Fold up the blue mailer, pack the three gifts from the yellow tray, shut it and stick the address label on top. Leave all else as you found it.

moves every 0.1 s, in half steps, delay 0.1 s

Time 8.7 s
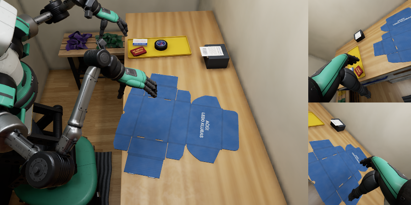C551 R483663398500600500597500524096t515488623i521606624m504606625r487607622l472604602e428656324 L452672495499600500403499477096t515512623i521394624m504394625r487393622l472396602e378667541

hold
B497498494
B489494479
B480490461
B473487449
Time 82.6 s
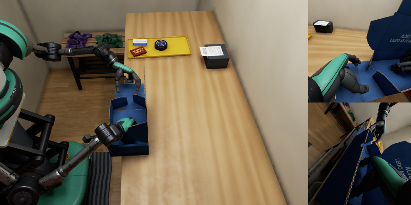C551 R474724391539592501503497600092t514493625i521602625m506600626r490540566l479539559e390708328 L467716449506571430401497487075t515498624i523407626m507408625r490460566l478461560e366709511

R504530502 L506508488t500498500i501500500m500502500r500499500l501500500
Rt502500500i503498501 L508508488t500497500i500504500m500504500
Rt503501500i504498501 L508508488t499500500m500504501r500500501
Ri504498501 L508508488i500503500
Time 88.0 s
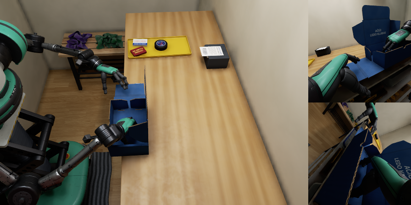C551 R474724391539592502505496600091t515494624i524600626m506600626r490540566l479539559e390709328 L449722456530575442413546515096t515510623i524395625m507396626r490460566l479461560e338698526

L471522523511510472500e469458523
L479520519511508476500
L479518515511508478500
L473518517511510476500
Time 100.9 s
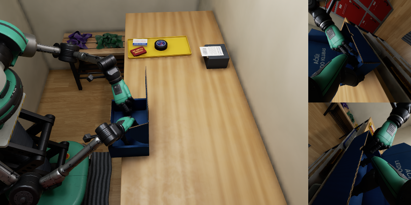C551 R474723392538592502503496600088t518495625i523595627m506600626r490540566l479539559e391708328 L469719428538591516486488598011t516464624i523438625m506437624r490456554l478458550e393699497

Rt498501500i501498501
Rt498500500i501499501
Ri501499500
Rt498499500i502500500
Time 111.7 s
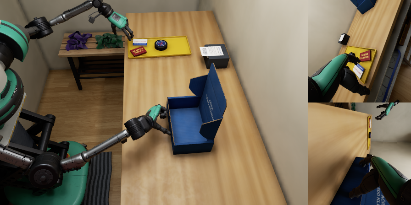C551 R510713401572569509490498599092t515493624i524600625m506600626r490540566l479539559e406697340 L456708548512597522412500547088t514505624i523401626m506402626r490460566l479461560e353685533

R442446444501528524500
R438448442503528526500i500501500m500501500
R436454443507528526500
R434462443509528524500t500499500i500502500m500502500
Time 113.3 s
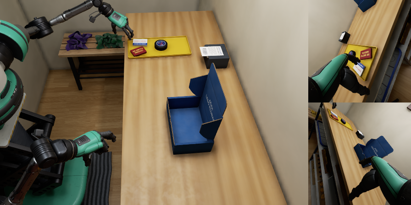C551 R447689353521597508571479567096t515489623i524604625m506606626r490540566l479539559e369707307 L456708548512597522412500547088t514505624i523401626m506402626r490460566l479461560e353685533

R451488464511518514500
R481496485
L500500500
hold
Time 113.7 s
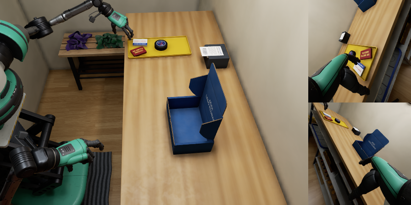C551 R440688348516598512578480560096t515488623i524602626m506606626r490540566l479539559e365708306 L456708548512597522412500547088t514505624i523401626m506402626r490460566l479461560e353685533

hold
hold
R498498500
R496496500
L498498500
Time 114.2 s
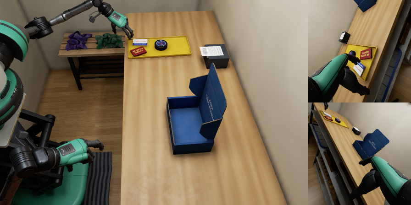C551 R440687348516598512578480560096t515488623i524602626m506606626r490540566l479539559e365708306 L456708548512597522412500547088t514505624i523401626m506402626r490460566l479461560e353685533

L498498500
hold
hold
B501500500
B504499500
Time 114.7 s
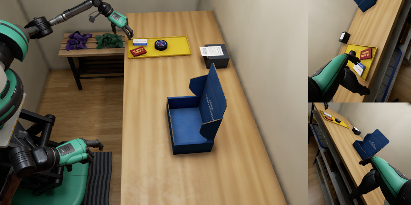C551 R440687348516598511578480560096t515488623i524602626m506606626r490540566l479539559e365708306 L456707548512597522412500547088t514505624i523401626m506402626r490460566l479461560e353685533

B510499500
B517498501
B523497501
B529497501
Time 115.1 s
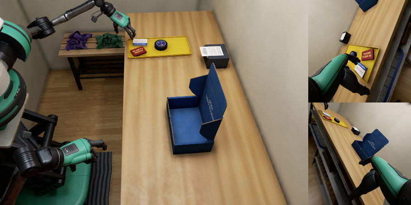C551 R446687348516598511578480560096t515488623i524602626m506606626r490540566l479539559e371708306 L462707548512597522412500547088t514505624i523401626m506402626r490460566l479461560e359685532

B534496501
B537496501
B539495501
B541495501
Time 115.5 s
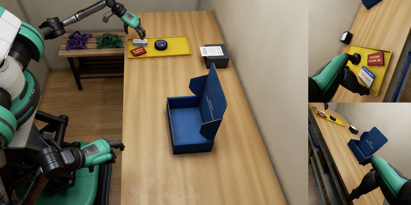C551 R462687347516598512578480560096t515488623i524602626m506606626r490540566l479539559e387708305 L477707547512597522412500547088t514505624i523401626m506402626r490460566l479461560e375685531

B542495502
B542495502
B541495501
B538496501
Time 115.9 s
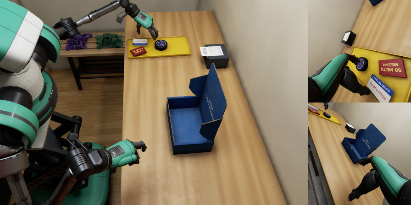C551 R481687346516598512577480560096t515488623i524602626m506606626r490540566l479539559e406708303 L495708546512597522411500546088t514505624i523401626m506402626r490460566l479461560e392685530

B535496501
B530497501
B525497501
B520498501
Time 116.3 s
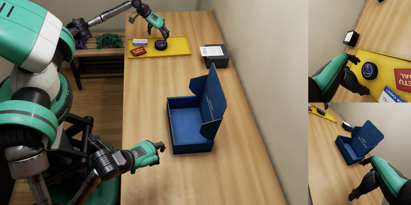C551 R495687346516598512577481561096t515488623i524602626m506606626r490540566l479539559e419708303 L508708545511597522411500546088t514505624i523401626m506402626r490460566l479461560e405685529

B514498501
B507499500
hold
hold
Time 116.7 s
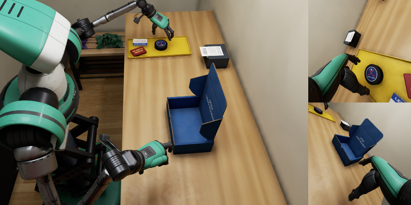C551 R498687345516598512577481561096t515488623i524602626m506606626r490540566l479539559e423707302 L512708545511597522411500546088t514505624i523401626m506402626r490460566l479461560e409685529

hold
hold
hold
hold
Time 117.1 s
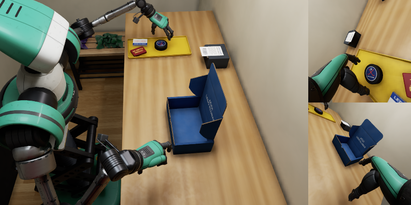C551 R498687346516598512577480561096t515488623i524602626m506606626r490540566l479539559e423708302 L511708545511597522411500546088t514505624i523401626m506402626r490460566l479461560e409685529

hold
L498504500
L498536496
L498568494
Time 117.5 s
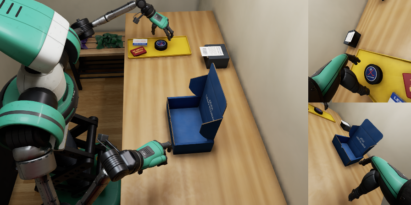C551 R498687345516598512577480561096t515488623i524602626m506606626r490540566l479539559e423707302 L511710545511597522411500546088t514505624i523401626m506402626r490460566l479461560e408687528

L498570494502500498500
L500552498
L500528500
hold
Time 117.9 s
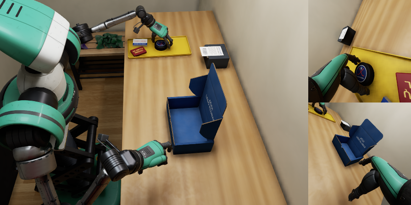C551 R498687346516598512577480561096t515488623i524602626m506606626r490540566l479539559e423708302 L511722544512597523411500546088t514505624i523401626m506402626r490460566l479461560e406691526

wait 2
Lt501494500i500505500m500505500
Lt501489500i500510500m500511500
Lt500488500i500511500m500511500
Lt500497500i501505500m500501500
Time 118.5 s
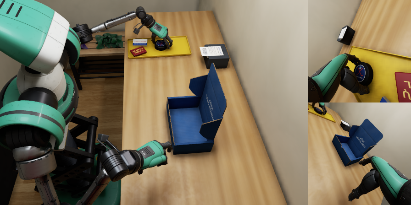C551 R498687346516598512577480561096t515488623i524602626m506606626r490540566l479539559e423708302 L511722544512596523411500546074t515498624i523409626m506409626r490460566l479461560e406691526

Lt500497501i500498500m500498500
Lt500492501i500500501m500501500r500500497l500500498
Lt500486500i499503500m500505499l501500497
Lr500500497
L500494498t500488500i500507500m500507499r500500497l501499497
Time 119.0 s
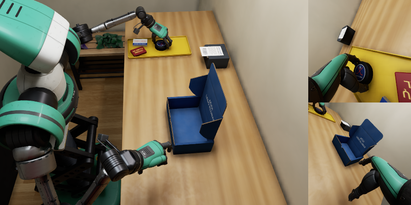C551 R498687346516598512577480561096t515488623i524602626m506606626r490540566l479539559e423708302 L511722544512596523411500546070t515494625i523409626m506410625r490460563l479461558e406691526

L500482498t501487499i500509500m500508499r500500497
L500466500m500509499l500500498
L500450500r500499497l500500498
L498436500l500500498
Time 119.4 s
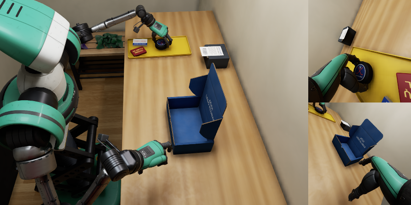C551 R498687346516598512577480561096t515488623i524602626m506606626r490540566l479539559e423708302 L511718544512596523411500546068t515494625i524410625m506412625r490460561l479461555e407689527

L500424500
L500438500t500486500m500506500r500499498l500499498
L500468500
hold
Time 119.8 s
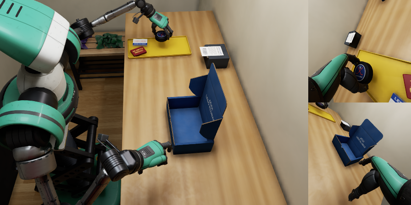C551 R498687345516598512577480561096t515488623i524602626m506606626r490540566l479539559e423707302 L511705544512596523411500546067t516493625i524411625m506412625r490459558l478460553e408685529

Lr500499498l500499499
hold
L499496474
L500492432
